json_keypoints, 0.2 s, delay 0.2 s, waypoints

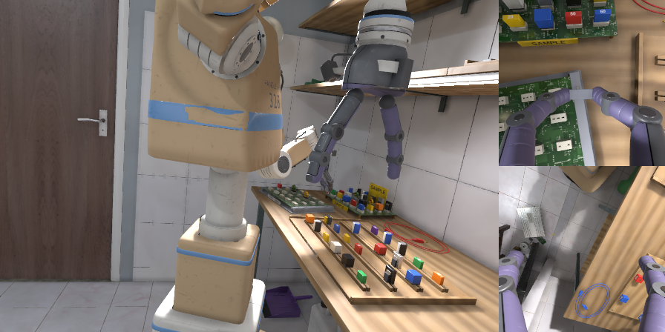R 241 -343 1139, 0 0 -100, 76 64 0, 126, tips 0 -74 146, 0 74 147. L 311 529 910, 48 21 -85, 42 -91 1, 19, tips 0 18 145, 0 -18 146. Base. Camera 158 -745 1204, -14 97 -19, 98 16 11
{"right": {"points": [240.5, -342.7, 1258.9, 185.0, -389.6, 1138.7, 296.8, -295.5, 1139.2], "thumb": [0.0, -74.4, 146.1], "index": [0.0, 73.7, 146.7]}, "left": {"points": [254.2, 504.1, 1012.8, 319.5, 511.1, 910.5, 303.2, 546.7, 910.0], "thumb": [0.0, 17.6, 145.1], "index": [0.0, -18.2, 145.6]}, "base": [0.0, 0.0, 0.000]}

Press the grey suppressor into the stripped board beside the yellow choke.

{"right": {"points": [240.3, -343.1, 1258.8, 184.8, -390.1, 1138.6, 296.6, -296.0, 1139.1], "index": [0.0, 73.6, 146.8]}, "left": {"points": [165.4, 556.1, 1008.9, 226.8, 571.2, 906.1, 216.0, 594.0, 906.2], "thumb": [0.0, -8.0, 132.3], "index": [0.0, 18.5, 124.9]}, "base": [0.3, -0.3, 0.000]}
